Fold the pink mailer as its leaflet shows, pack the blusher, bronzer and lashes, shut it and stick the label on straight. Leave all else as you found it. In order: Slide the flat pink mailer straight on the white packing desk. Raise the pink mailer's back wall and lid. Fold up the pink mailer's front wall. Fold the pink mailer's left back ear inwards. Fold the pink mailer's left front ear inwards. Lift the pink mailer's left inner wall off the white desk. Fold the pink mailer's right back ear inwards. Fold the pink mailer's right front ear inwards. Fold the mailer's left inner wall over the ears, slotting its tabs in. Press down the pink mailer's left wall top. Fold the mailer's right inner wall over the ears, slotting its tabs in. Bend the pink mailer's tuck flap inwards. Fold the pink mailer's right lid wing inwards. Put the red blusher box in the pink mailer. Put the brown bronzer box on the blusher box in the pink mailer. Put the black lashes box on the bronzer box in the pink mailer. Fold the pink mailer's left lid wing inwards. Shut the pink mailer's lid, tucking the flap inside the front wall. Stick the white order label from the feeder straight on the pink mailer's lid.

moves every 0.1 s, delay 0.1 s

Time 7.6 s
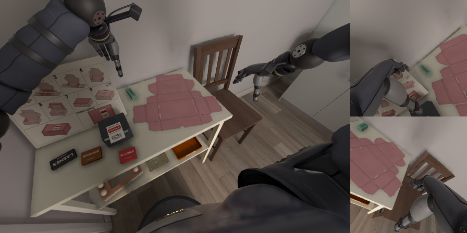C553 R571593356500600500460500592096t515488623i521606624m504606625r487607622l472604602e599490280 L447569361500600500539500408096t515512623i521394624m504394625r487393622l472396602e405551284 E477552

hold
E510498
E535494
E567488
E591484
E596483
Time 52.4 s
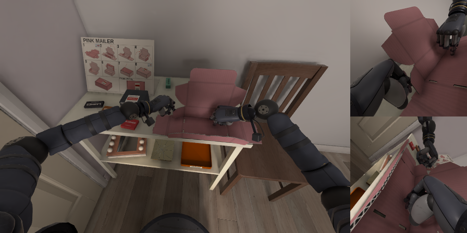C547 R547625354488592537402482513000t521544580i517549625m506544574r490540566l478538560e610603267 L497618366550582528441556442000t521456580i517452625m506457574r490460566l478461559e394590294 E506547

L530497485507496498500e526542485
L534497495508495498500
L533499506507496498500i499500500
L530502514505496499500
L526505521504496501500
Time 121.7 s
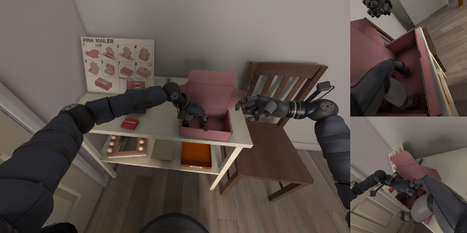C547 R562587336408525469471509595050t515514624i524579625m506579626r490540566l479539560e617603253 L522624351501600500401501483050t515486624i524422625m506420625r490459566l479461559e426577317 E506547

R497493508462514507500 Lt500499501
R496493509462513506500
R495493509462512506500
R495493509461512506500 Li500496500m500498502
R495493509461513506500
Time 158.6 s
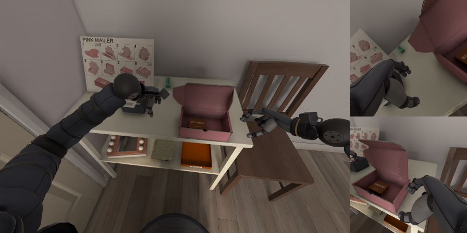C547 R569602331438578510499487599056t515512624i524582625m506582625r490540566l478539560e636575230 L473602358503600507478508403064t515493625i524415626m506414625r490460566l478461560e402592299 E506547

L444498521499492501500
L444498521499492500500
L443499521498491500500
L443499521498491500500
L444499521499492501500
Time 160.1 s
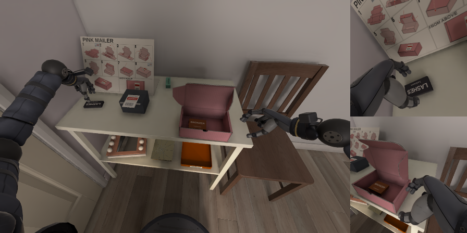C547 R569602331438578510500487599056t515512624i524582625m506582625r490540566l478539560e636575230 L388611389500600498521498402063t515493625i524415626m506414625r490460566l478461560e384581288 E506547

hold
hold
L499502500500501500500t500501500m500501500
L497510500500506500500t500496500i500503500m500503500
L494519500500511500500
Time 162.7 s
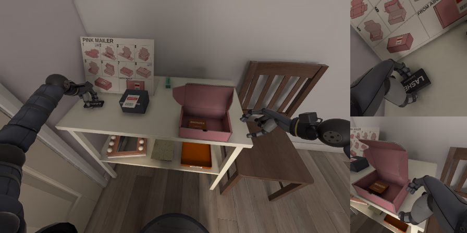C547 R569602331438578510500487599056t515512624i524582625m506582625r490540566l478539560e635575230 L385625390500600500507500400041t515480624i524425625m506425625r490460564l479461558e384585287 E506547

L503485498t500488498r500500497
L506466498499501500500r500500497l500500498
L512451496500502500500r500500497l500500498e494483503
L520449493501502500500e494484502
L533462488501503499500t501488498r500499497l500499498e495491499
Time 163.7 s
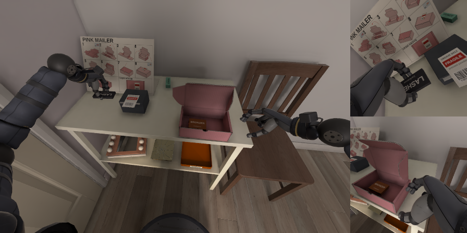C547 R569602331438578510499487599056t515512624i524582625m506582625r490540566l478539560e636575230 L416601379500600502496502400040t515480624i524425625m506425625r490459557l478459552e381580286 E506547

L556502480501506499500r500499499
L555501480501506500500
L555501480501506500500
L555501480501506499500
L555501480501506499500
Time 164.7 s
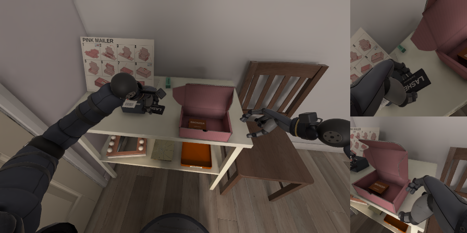C547 R569602331438578510499487599056t515512624i524582625m506582625r490540566l478539560e636575230 L477602357503600508474508404040t515480624i524425625m506425625r490458556l478459551e402592299 E506547

L555500480502504500500
L556500481502502499500
L556499482502501499500
L552499483502500499500
L532500489
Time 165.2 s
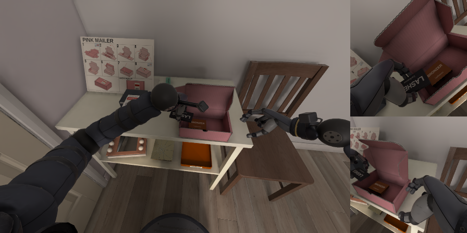C547 R569602331438578510500487599056t515512624i524582625m506582625r490540566l478539560e636575230 L508602346504599511470512405040t515480624i524425625m506425625r490458556l478459551e426596308 E506547

hold
hold
hold
hold
hold
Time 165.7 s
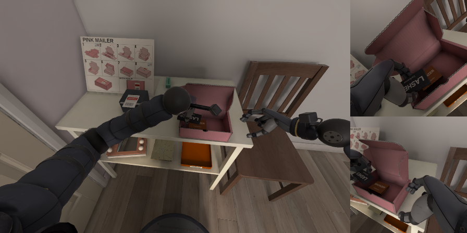C547 R569602331438578510499487599056t515512624i524582625m506582625r490540566l478539560e636575230 L513602345504599512470512405040t515480624i524425625m506425625r490458556l478459551e433596309 E506547

L515505502500499500500e512498503
L528512505500497500500e522492507
L527518508499495501500e521490508
L519520511496493501500e519495504
L510520510492491501500
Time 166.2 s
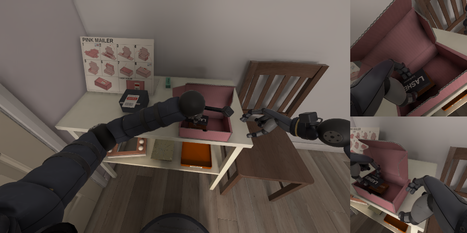C547 R568602331438578510500487599056t515512624i524582625m506582625r490540566l478539560e635575230 L522607347503599511474511404040t515480624i524425625m506425625r490458556l478459551e440593311 E506547

L503518507491490502500
L501516504494493502500
L501514502497498501500
L499508501
L499502500
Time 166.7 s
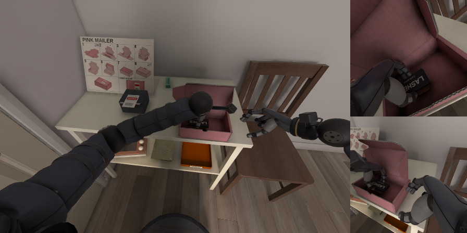C547 R568602331438578510500487599056t515512624i524582625m506582625r490540566l478539560e635575230 L525617350499600499487499401040t515480624i524426625m506425625r490458556l478459551e447595311 E506547

hold
hold
Lt500494499i500503499m500503499
Lt501500500i500501500m500501500
Lt500501500i500498500m500498500
Lt500502500i500497500m500497500
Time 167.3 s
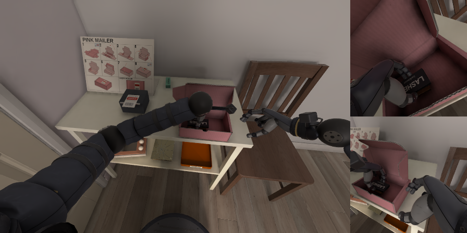C547 R569602331438578510500487599056t515512624i524582625m506582625r490540566l478539560e636575230 L525617350500600499486499401041t515482624i524425625m506426624r490458556l478459551e447595310 E506547

Lt500503500i500496500m500496500
hold
Lm500497501
Lm500497501
L499494499502502499500m500497501
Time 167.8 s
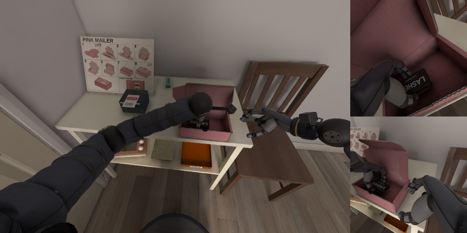C547 R569602331438578510499487599056t515512624i524582625m506582625r490540566l478539560e636575230 L525617350499600499486499401048t515485624i524421625m506423624r490458556l478459551e447595310 E506547

L499482496507506498500m500496501
L494472492509509498500m500499500r500501502l500501501
L486470487508510498500m500501500r500502506l500502505
L473475489505508499500l500501504
L460484497502505499500l501502504e458494498
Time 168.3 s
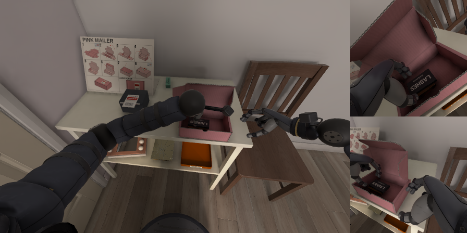C547 R568602331438578510499487599056t515512624i524582625m506582625r490540566l478539560e635575230 L520606346503599511473512404050t515486624i524421625m506420625r490460560l478460554e440593311 E506547

L452491505499503500500r500500502l501501504
L449496512r500500502l501500504
L451498515496500496500r500500502
L453497517494500488500r500500502
R492500499500501494500 L463495516493500482500r500500502
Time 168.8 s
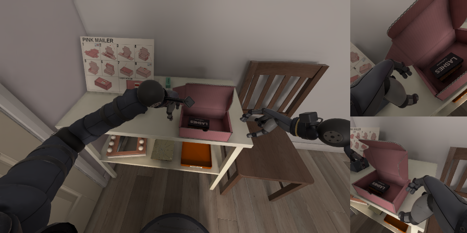C547 R569602331438578510499487599056t515512624i524582625m506582625r490540566l478539560e635575230 L495602351509599508471510405050t515486624i524421625m506421625r490460564l479461559e415592307 E506547

R477500497501502484500 L476494513492499477500
R468500498502503476500 L486494511492499475500
R464500501502504472500 L490495514492499472500
R461500503502505471500 L493496519492499470500
R458500507500506470500 L497498527493498469500
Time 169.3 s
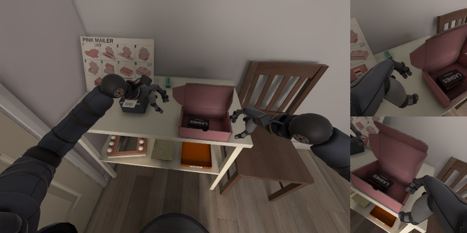C547 R555603330471595515499485599056t515512624i524582625m506582625r490540566l478539560e629587245 L486598358553585495476509403050t515486624i524421625m506421625r490460566l479461559e399597293 E506547

R460500513498506471500 L502501534495497468500
R470501525496505476500 L505504538496497468500
R482505533494503483500 L505504535497496472500
R494518532492501491500 L504502521498497484500
R502531525491501496500 L503501505499499495500
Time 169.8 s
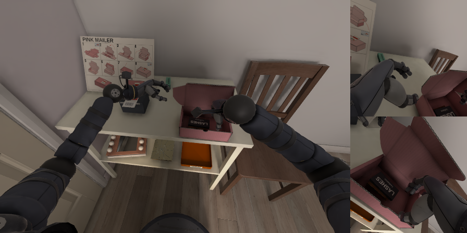C547 R541605342514599509502491600056t515512624i524582625m506582625r490540566l478539560e603593283 L488597376590544492486511402050t515486624i524421625m506421625r490460566l479461559e407608288 E506547

R504542514493500499500 L501499499
R502545505495500501500
R501533500
R501517499
R501510499
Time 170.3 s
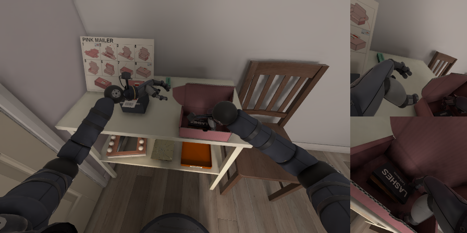C547 R541623347515599499503500600055t515512624i524581625m506582625r490540566l478539560e599598282 L488597376590542493487511401050t515486624i524421625m506421625r490460566l479461559e408609289 E506547

R501512499
R501512499
R501512499i501501501 L501502502500500500500
Ri501502501
hold
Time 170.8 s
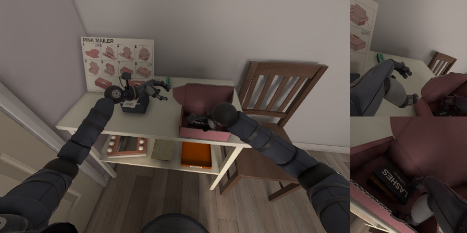C547 R542624348515599501503499600055t514511624i523580625m506582625r490540566l478539560e600599282 L488597377590542493487511401050t515486624i524421625m506421625r490460566l479461559e409609289 E506547

hold
Rt501501500i501503501
Ri502503501 L501501502
Ri502504501 L501501503
Rt502501501
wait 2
Rt502501500i502505500 L502502504t500499500i500501500
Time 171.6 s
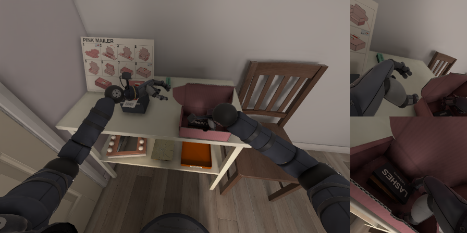C547 R542624348515599501503498600055t515512625i523581626m506582625r490540566l478539560e600599282 L488597377590542493487511401050t515486624i524421625m506421625r490460566l479461559e409609290 E506547

L507501517t500498500
L515500529t500493500i500503500m500503500r500500499l500500499
L526501522500499500500t500499500i500501500m500501500r500500501l500501500
Ri502505501 L532502506t500495500i500503500m500503500r500500499e515498509
L518502487t499500500i500502500r500500501l500500501
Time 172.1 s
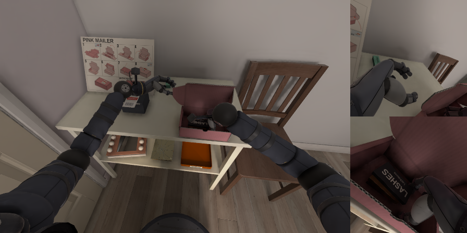C547 R541624348515599501503498600055t515512624i524581625m506582625r490540566l478539560e600599282 L497597385591542493487511401044t516482624i524423625m506423625r490460566l479461559e416607296 E506547

L500502474t500496500r500499500l500499500
Ri502506501 L497504470t500502500r500500501
L505506471t500503500
L514506476t500505500
Ri502507500 L519505482t500506500l500501500
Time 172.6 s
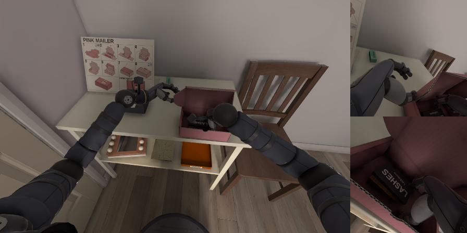C547 R542624348515599502503498600055t515512624i524580626m506582625r490540566l478539560e600599282 L500598371591542494488512401038t515478624i524425625m506425625r490460566l478460559e412611289 E506547

L522501491t500507501
L523498499t501508501
Ri503507500 L523496506
L520496510t501504500
L512498508t502502500
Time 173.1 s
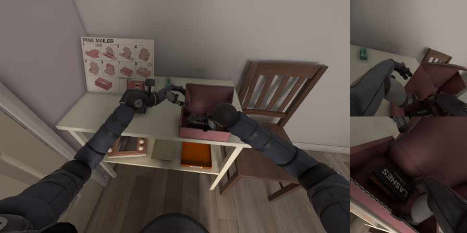C547 R542624348515599501503498600055t515512624i524581625m506582625r490540566l478539560e600599282 L511597368591542494488512401045t514485624i524425625m506425625r490460566l478461559e417613290 E506547

Lt502500500
Ri502507501 L501501503t503498500
hold
Ri502508501 Lt503497501
Lt501500500i500505500m500504500
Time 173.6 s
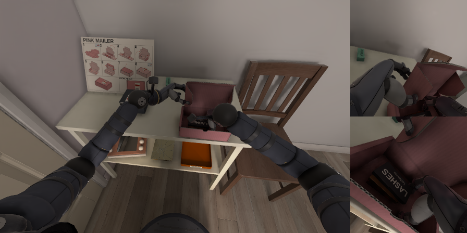C547 R542624348515599502503498600055t515512624i524581626m506582625r490540566l478539560e600599282 L513596369591542494488512401046t514485624i524425625m506425625r490460566l478461559e420613292 E506547

L503502502t501500500
Ri502508500 L505502502i500505500m500504500
Rt502500500 L506502501i500505500m500504500
L506502501i500505500m500504500
Ri502508500 L505502501i500505500m500504500
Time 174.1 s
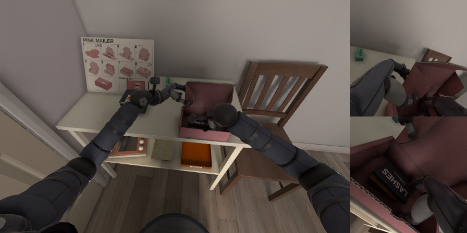C547 R542624348515599502503498600055t515512624i524581626m506582625r490540566l478539560e600599282 L515596369591542494488512401039t514486624i524432625m506431625r490460566l478461559e421613292 E506547

L504502502i500505500m500504500
Ri502509500 L504502502i500505500m500504500
Rt502499500 L504501502i500505500m500504500
L503501502i500505500m500504500
L502502502i500505500m500504500
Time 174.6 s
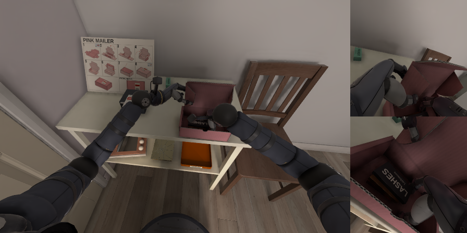C547 R542624348515599502503498600055t515512624i524581625m506582625r490540566l478539560e600599282 L516596369591542494488512401033t514486624i524440626m506437625r490460566l478461559e422613292 E506547

L502502502i500499500m500504500
L503502502m500504500
Lm500504500
Lm500504500
Lm500505500
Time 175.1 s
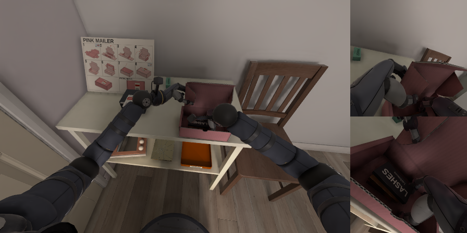C547 R542624348515599502503498600055t515512624i524581625m506582625r490540566l478539560e600599282 L517597369591542494488512401030t514486624i524439626m506443625r490460566l478461559e423613293 E506547

Lt501492499i500503499m500501499
Rt502499501 Lt501484498i499506498m500504497r500500498l501499498
Lt502477496i498509497m499507496r500500497
Lt502480496i498509497m499509495r500500497l501499497
Ri503510500 Lt501486497i498510497m499511495r500500497
Li499509497m500511495r500500497l500500498
